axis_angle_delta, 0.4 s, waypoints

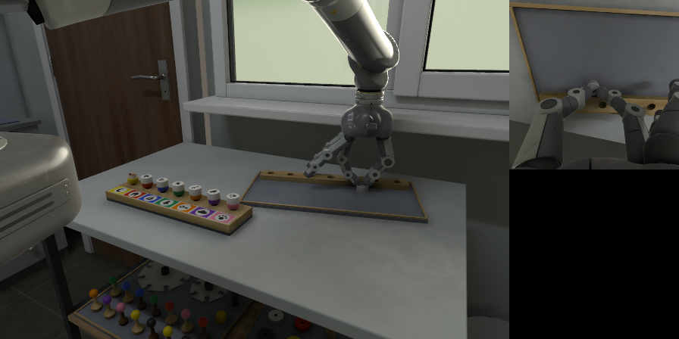R 685 -391 44, 0 0 -100, -2 100 0, 6, tips 0 -16 176, 30 124 157, 0 13 178, -30 124 157. Base. Camera -116 -360 351, 90 27 -35, 28 -96 -2

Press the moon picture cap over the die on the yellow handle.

position: -0.3 1.0 1.6; gripper: 0.0; thumb: 0.0 1.3 -0.5; index: 0.0 -0.2 0.2; middle: 0.0 -2.1 -0.9; ring: 0.0 -0.3 0.3
base: 0.0 0.0 0.0
